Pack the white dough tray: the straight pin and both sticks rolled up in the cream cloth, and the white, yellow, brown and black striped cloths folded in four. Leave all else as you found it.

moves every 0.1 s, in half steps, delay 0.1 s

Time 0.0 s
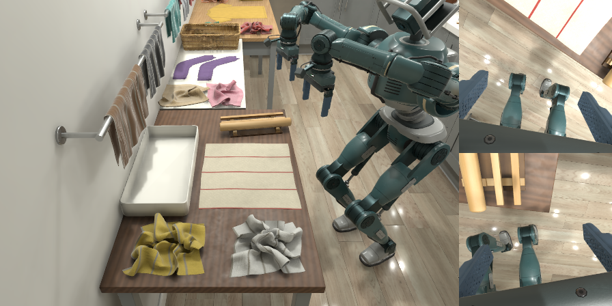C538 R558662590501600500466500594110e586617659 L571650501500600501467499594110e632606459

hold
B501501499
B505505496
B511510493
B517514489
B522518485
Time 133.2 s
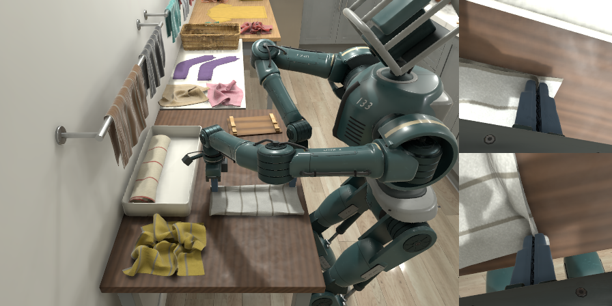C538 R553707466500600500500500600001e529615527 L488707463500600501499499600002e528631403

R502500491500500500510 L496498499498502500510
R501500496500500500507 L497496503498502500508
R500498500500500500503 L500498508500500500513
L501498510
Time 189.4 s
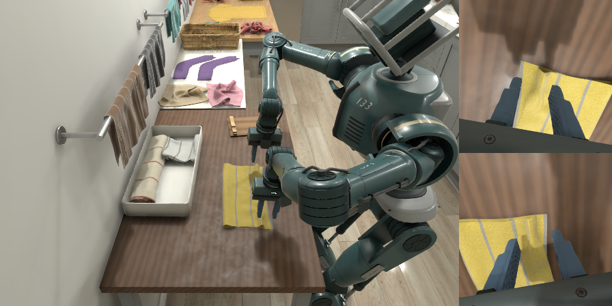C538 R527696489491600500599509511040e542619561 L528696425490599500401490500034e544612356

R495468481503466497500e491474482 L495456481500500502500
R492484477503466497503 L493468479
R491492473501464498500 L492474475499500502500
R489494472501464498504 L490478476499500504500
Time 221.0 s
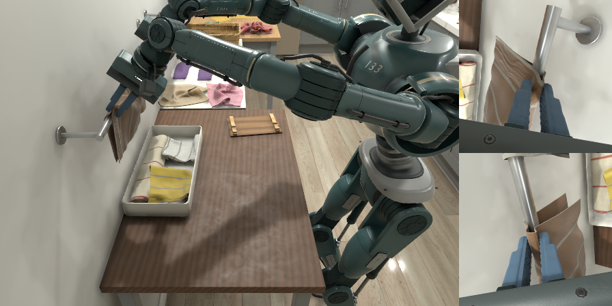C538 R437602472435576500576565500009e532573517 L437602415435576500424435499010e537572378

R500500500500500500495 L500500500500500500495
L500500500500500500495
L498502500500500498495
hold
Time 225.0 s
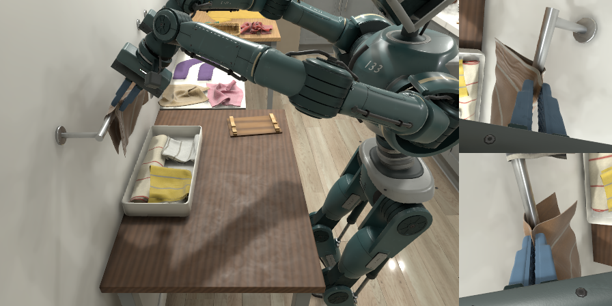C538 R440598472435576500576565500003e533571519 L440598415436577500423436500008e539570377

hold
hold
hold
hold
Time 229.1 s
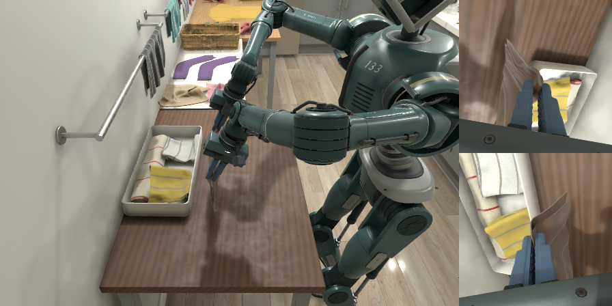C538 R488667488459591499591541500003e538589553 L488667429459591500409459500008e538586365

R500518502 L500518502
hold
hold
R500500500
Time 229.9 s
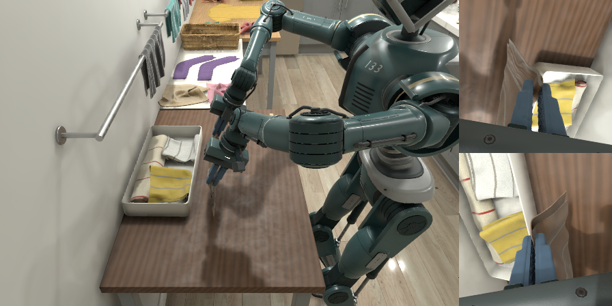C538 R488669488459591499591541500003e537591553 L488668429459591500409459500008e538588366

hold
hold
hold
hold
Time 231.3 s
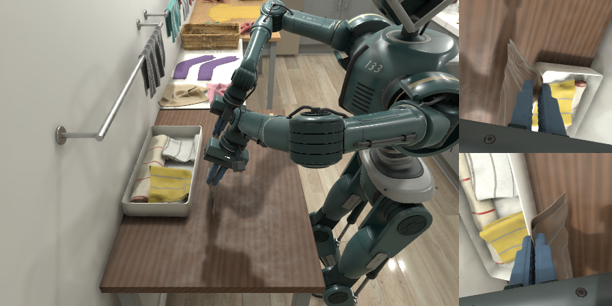C538 R488669488459591499591541500003e537591553 L488668429459591500409459500008e538588366

R511540503 L510538498e495512505
R517542502 L518544498
R530538503500500502500 L530538497500500502500
R538530503499500504500 L540530496501500506500
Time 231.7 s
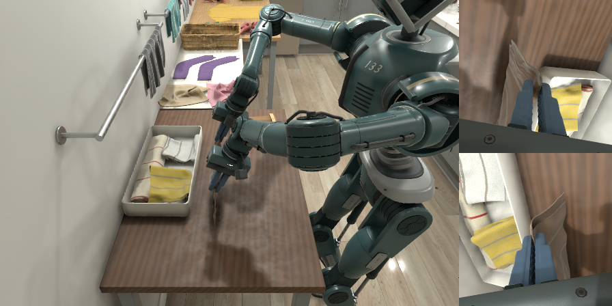C538 R491677488459591499591541500003e537596554 L491676428459591500409459500008e537591366

R546524503500500506500 L547524497500500508500
R548522502500500506500e504512507 L548522500500500506500
R546526501501500506500e500516500 L546526501499500504500
R541530500501500506500e498520499 L541530500499500504500
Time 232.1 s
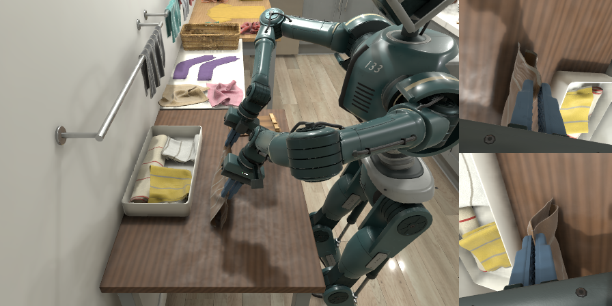C538 R501682489454589499589546500003e538599555 L500681428454589500411454500008e538595364

R539534498499500504500 L539534498499500504500
R537536499499500504500 L537536501501500506500
R537538501501500504500 L537540501501500506500
R537536499501500504500 L537538501499500504500
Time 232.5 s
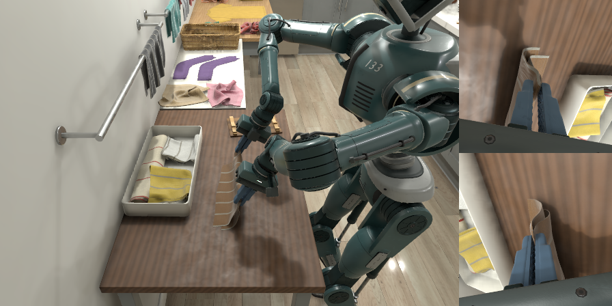C538 R509690489451587499587549500003e538605555 L509689428451587500413451500008e537602364

R537536499499500504500 L537536501499500504500
R535538501500502506500 L537536501500500506500
R535540501500500506500 L535538499501500506500e499538513
R535536499500500506500e499534488 L533538500501500506500
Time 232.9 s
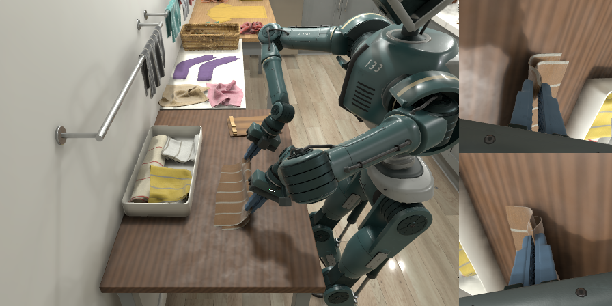C538 R517698489448585500585552500003e538614554 L517697428447585500415447500008e537610366

R525528500 L525528500
R516518498500500502500 L516518500
R508510500 L508510500498500500500
hold
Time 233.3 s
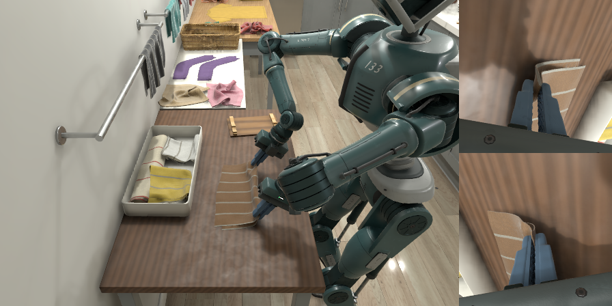C538 R522703489445584499584555500003e538618552 L521702428446584500416446499008e537615367

hold
hold
R498496500500500500515 L500496498500500500510
R496494501500500500527 L498494499500500500522
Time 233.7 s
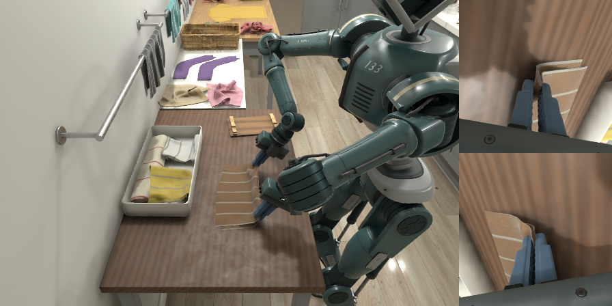C538 R522703489445584499584555500011e538618552 L521702428445584499416445500019e537615367

R496492501 L496492501
R498490500500500500519 L498490500500500500510
R500490500 L500490500
R504488499 L504488499
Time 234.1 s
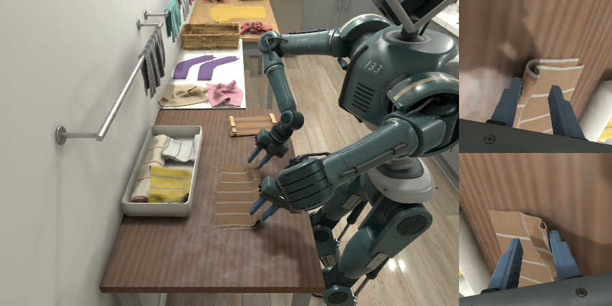C538 R521701489445584499584555500034e538616553 L521700428445584500416445500033e537613367

R512478499500498494500 L510478499501500496500
R518466498501496487505 L517468496501500489500
R519460495503492481500 L520458491500500484500
R518460491507488478503 L520454489499500482500
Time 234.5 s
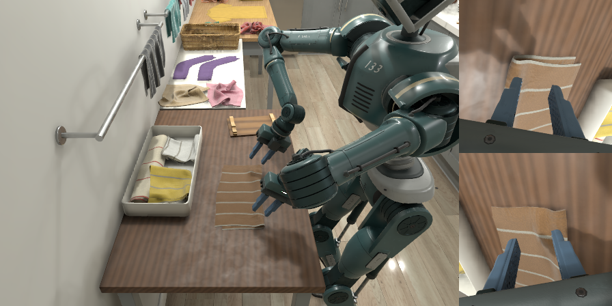C538 R525695488453588499588547503039e538611555 L524694427451587500413451500033e538608363

R509470487510478481500 L509458485500500485500e511450477
R500484484509470485504 L500466484500500492500
R491492482509468487500 L493474479500500494500
R488494478512468489503 L491480480
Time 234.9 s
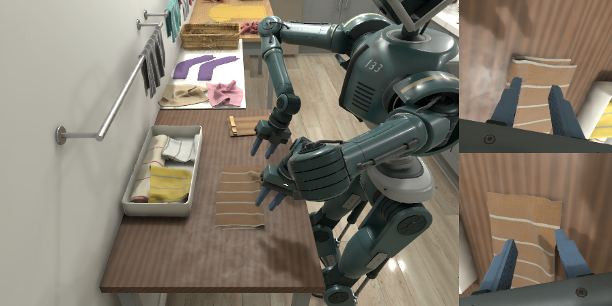C538 R525690485464593497590536523046e536603553 L525686423458591500409458500033e541599358

R485494475512466489500 L488482478499500496500e521490470
R485496473510466489504e485470467 L488482476499500494500e526500465
R482496471510466489500 L485484475e527498466
R482496469510466489503 L485486475501500496504
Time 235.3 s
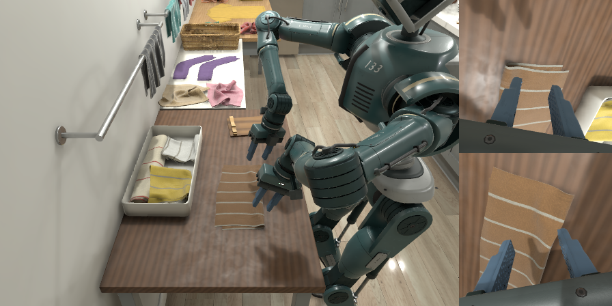C538 R522689479472596497584526548053e533596545 L522682418461592500408461500033e546598351

R484498471510468489500 L484486477500500494500
R482496471510468489504 L484484477
R485498473512466489500 L484484479499498496500
R485500473510466489500 L486484479499498496500
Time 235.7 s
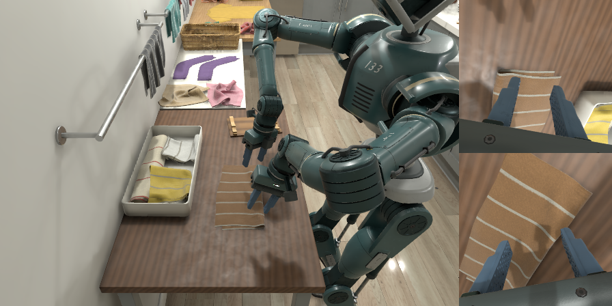C538 R518689473481598499571515569060e531594538 L519679414464593500407464500037e550594347

R485502475508466490500 L485484481499500496500
R486506477504464491504 L485482481
R486510479502464493500 L485482481
R486514479502464493500 L485482481500500498500
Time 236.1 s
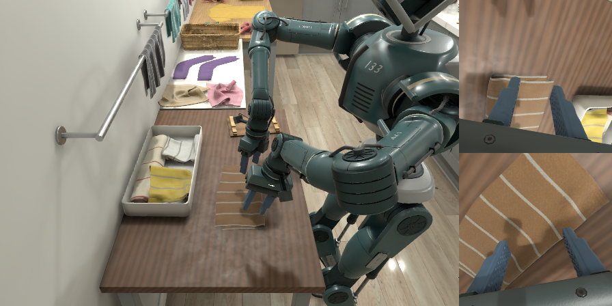C538 R515690468488599499552507585064e529595532 L516675409466594500406466500037e554592344

R488516476502464493500 L483484482
R486520477502464493504 L483484484501500498503
R486524477502464493500 L483484484
R486526479502464493500 L482482484500500498500
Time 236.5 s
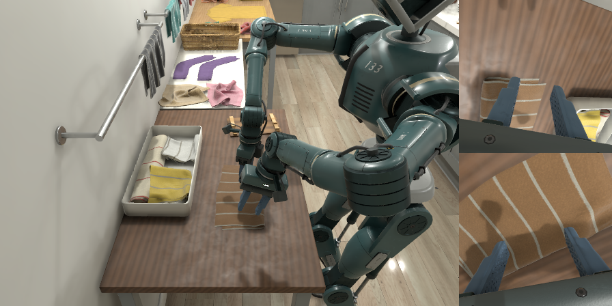C538 R512694463494600498528504596068e528599527 L512672406467595500405467500040e557590342

R488528478502464493500 L482482484
R487528481503466495500 L482486484
R490522484503472495500 L486488487
R493514489501482498500 L490492492500500498500
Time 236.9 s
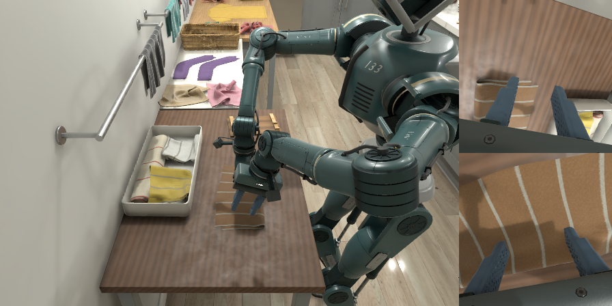C538 R510700459499600499504501600068e527605522 L508669403468595500405468500040e559589341

R497506495502492500500 L495496497
hold
R500500500500500500500
hold
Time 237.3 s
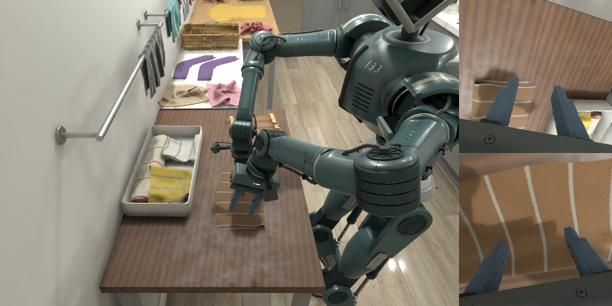C538 R510700458500600500500500600068e527606520 L508668402469595500405469500040e559589341

hold
hold
R500510500500500500504
R502522500
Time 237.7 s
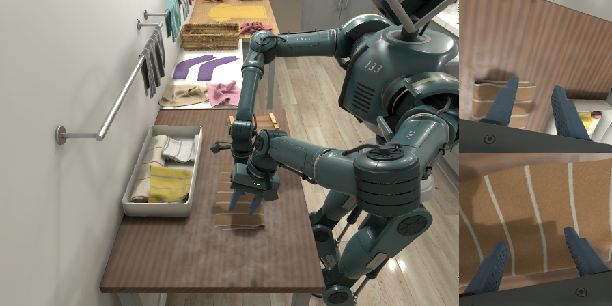C538 R510701458500600500500500600072e527606520 L508668402469595500405469500040e558589341

R502534500
R502538500e501520487
R502532500e501514489 Le500494500
R500520500
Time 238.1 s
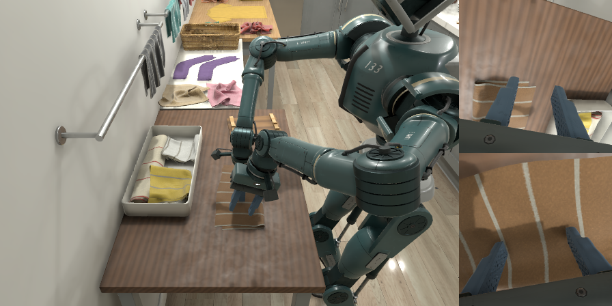C538 R510709458500600500500500600072e528610518 L508668402469595500405469500040e558588341

R500508500
R500506502
hold
hold
R500506502500500500491
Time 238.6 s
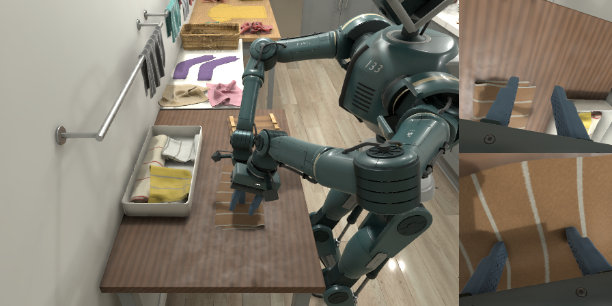C538 R510709458500600500500500600072e528611518 L508668402469595500405469500040e558588341

hold
R500508500
hold
R500508502500500500493
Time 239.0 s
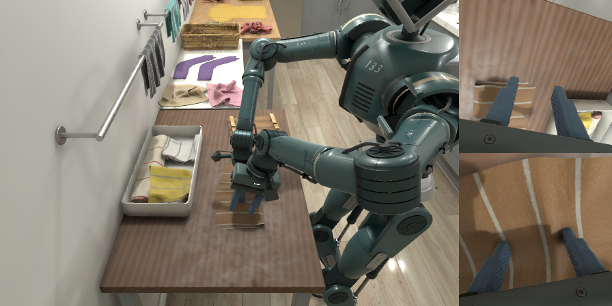C538 R510709458499600500500500600063e528611518 L508668402469595500405469500040e558588341

hold
hold
hold
R502506501500500498492
hold
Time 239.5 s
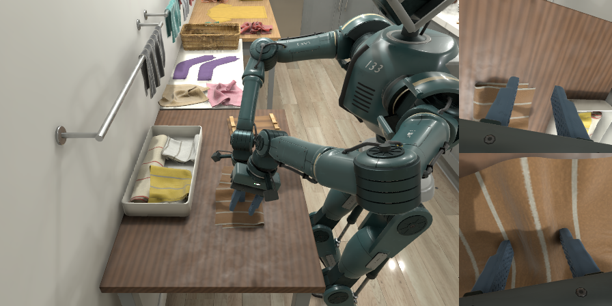C538 R510709458499600500500500600053e528611518 L508668402469595500405469500040e558588341

hold
hold
R500506502500500500493
hold
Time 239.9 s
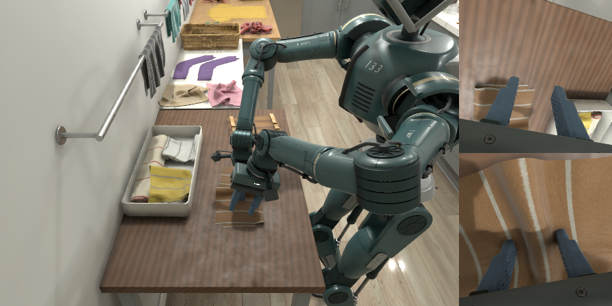C538 R510709458500600500500500600042e528611518 L508668402469595500405469500040e558588341

hold
hold
R502506500500500500492
hold
hold
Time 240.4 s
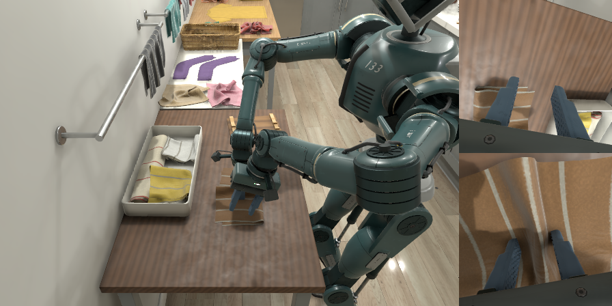C538 R510709458499600500500500600035e528611518 L508668402469595500405469500040e558588341

hold
R502506501500500500492
hold
R500506502
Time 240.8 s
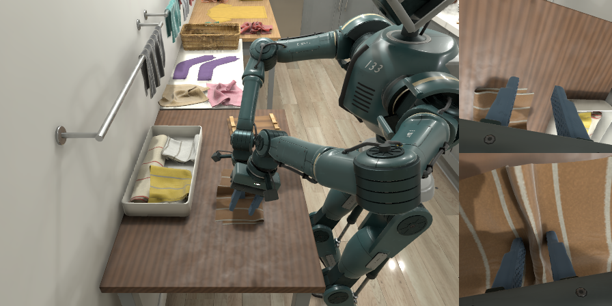C538 R510709458499600500500500600027e528611518 L508668402469595500405469500040e558588341

hold
R500506502500500498492
hold
hold
hold
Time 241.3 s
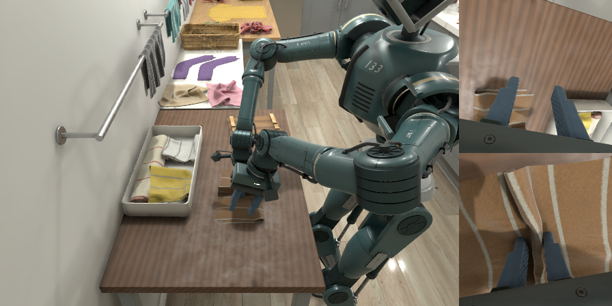C538 R510709458500600500500500600020e528611518 L508668402469595500405469500040e558588341

R500506502500500500493
hold
R502504501
hold
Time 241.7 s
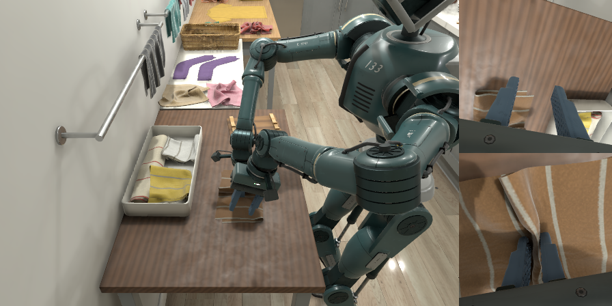C538 R510709458500600499500501600013e528611518 L508668402469595500405469500040e558588341

hold
R502504501500500500494
R500504502500500500494
R500504500500500500495
hold
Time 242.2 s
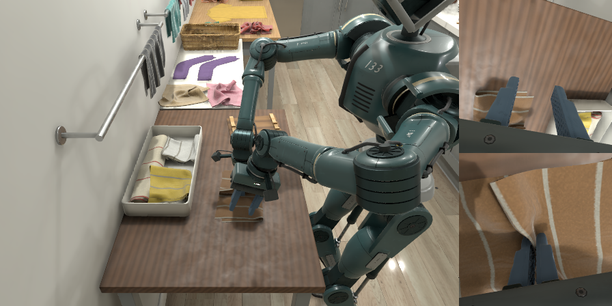C538 R510709458499600499500501600003e528611518 L508668402469595500405469500040e558588341

hold
hold
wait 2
R502488500
R502468500
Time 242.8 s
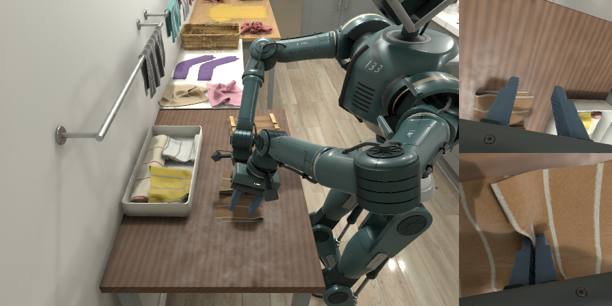C538 R510708458500600500500500600003e528610518 L508668402469595500405469500040e558588341

R498446500
R498432500
R498426500500504500500
R498426500500508500500
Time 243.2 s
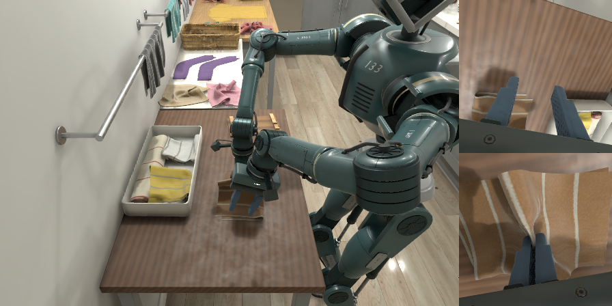C538 R510695458499600499501501600003e527602522 L508668402469595500405469500040e558588341

R496426501500512502500
R492428502501516504500
R490428502501518504500
R486430503499522504500e507454513
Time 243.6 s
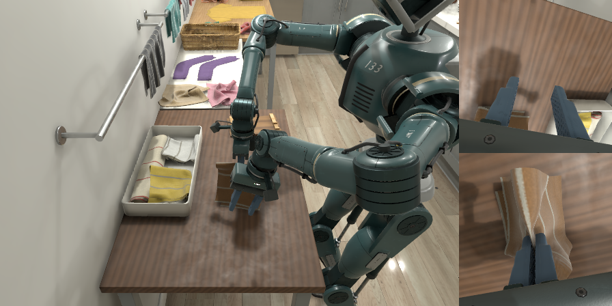C538 R508679458497600500512501599003e528592525 L508668402469595500405469500040e558588341

R484442502497526505500e508456508
R482452502496532507500e508462508
R478458503494534510500e507474511
R474460502495534512500e506476509
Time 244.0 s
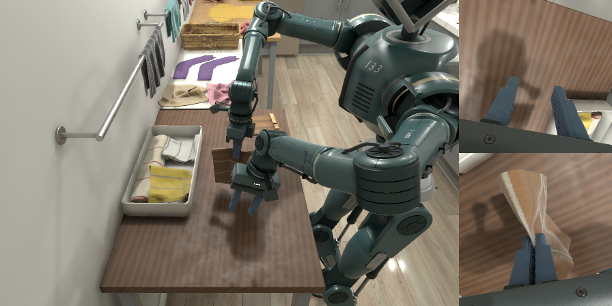C538 R504668459491600498534505594003e530584527 L508668402469595500405469500040e558588341

R470464503495536512500e507476504
R468468502494536510500
R466472502494534510500
R464474503494534510500
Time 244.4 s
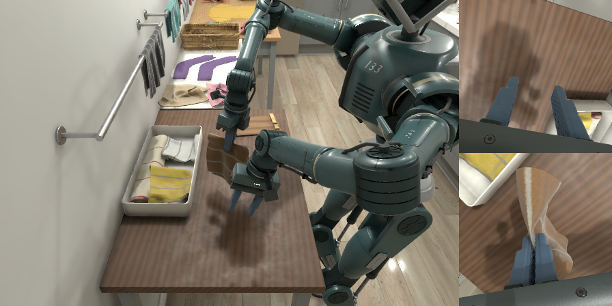C538 R498660459483599497556512582003e531580528 L508668402469595500405469500040e558588341

R462478503494534510500
R462482503495534512500
R462488503495534512500
R460492504493534512500
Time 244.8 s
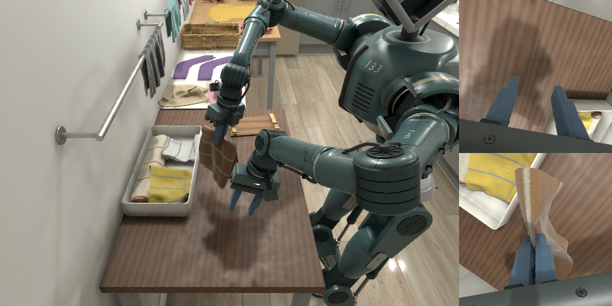C538 R489657460475597499574520565003e531578526 L508668402469595500405469500040e558588341

R460494504489532513500
R458496504485530516500
R456496507486528518500
R454498507486528518500
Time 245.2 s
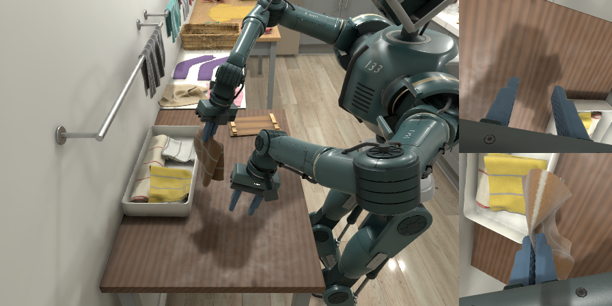C538 R480656461464593497583534544003e531578527 L508668402469595500405469500040e558588341

R452498506485530516500e498498492
R450498504487530516500
R448496505488530517500
R448498505486530518500
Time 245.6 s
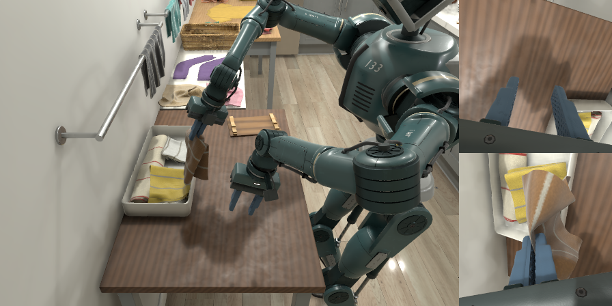C538 R470655462452588498586547521003e531579525 L508668402469595500405469500040e558588341

R443498504486528518500
R439502503488524519500
R433506503493514522500
R426508502496506526500
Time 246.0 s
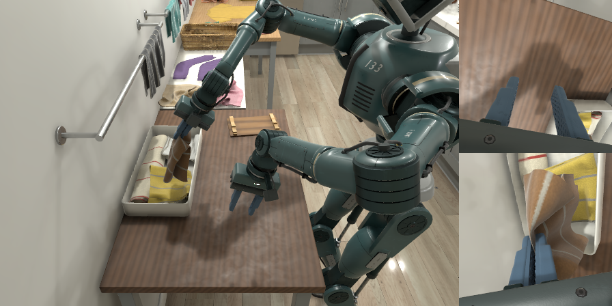C538 R456655463440580500580560503003e529583521 L508668402469595500405469500040e558588341

R426512502498502525500
R424514503498502525500
R426516500498502523500
R430516501499500521500e494558475
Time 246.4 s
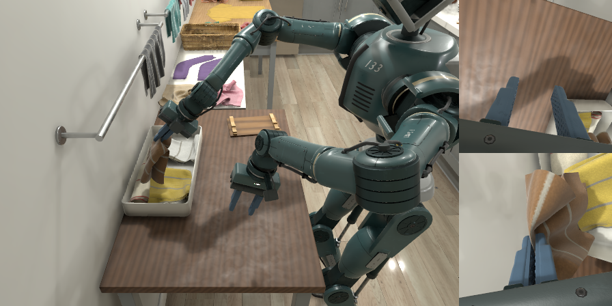C538 R440658463427568500568573500003e528591515 L508668402469595500405469500040e558588341

R445514502500500516500
R463510501499500513500
R482504501
hold
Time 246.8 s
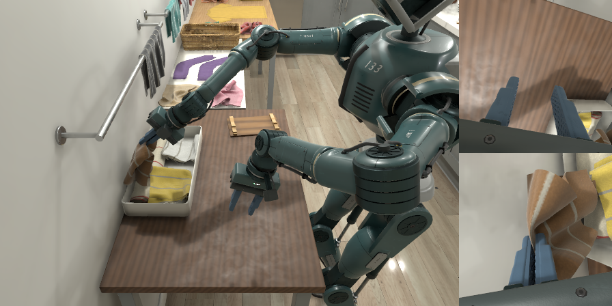C538 R432661463421561499561579500003e527599511 L508668402469595500405469500040e558588341

R500500500
hold
hold
hold
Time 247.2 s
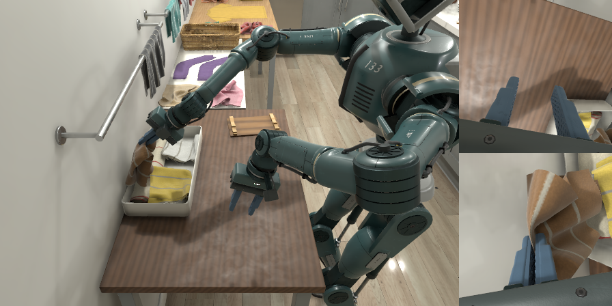C538 R432661463421561499561579500003e527599511 L508668402469595500405469500040e558588341

hold
hold
hold
hold
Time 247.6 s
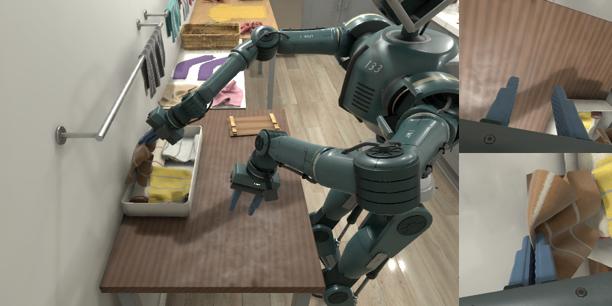C538 R432661463421561499561579500003e527599511 L508668402469595500405469500040e558588341

hold
R504510499
R508522500500500498500
R516534500501500496500
R525536500
R535534499501500496500
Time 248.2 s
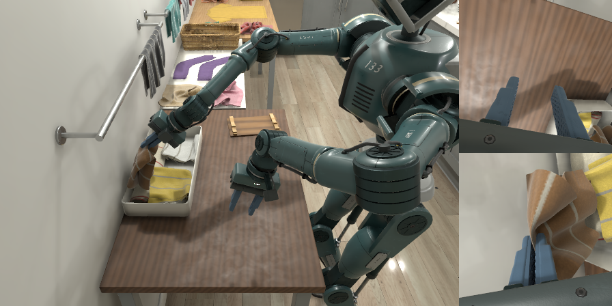C538 R435667463422563500563578500003e527601512 L508668402469595500405469500040e558588341

R539530500500500494500
R539528500498502492500
R541530500498500492500
R537536499500500494500
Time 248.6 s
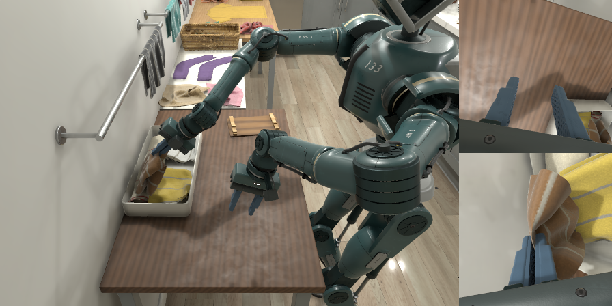C538 R443672463425566500566575499003e527601515 L508668402469595500405469500040e558588341

R531540500500500494500
R529542499500500494500
R527542499500500494500
R525544500500500494500
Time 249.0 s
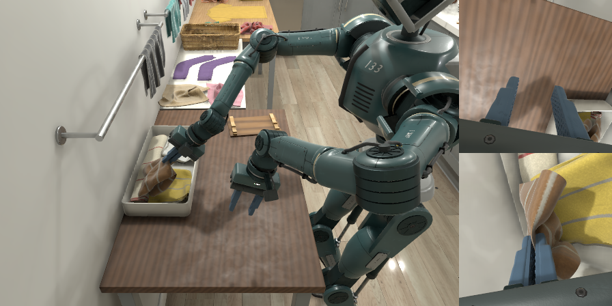C538 R449681463428570500570572500003e527604516 L508668402469595500405469500040e558588341

R525544500500500494500
R525544500499500494500
R522544498499500494500e500518492
R516534500
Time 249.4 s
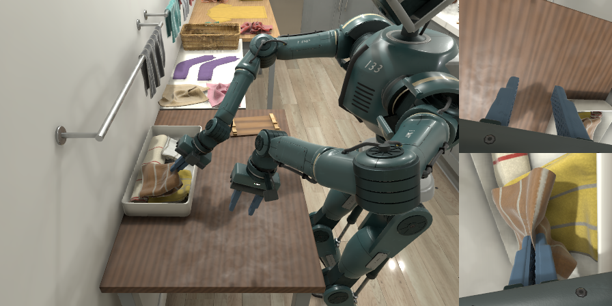C538 R455690463432573500573568500003e527609516 L508668402469595500405469500040e558588341

R512520499501500498500
R507510502
R502504500500500498500
hold
